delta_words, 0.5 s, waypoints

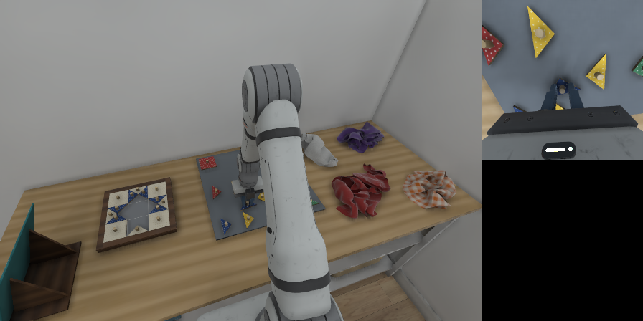R 26 750 555, 0 100 1, 97 0 23, 22. Base. Camera 1577, 0 68 73, 100 0 0

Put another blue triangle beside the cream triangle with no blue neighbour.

R up 1 close 22
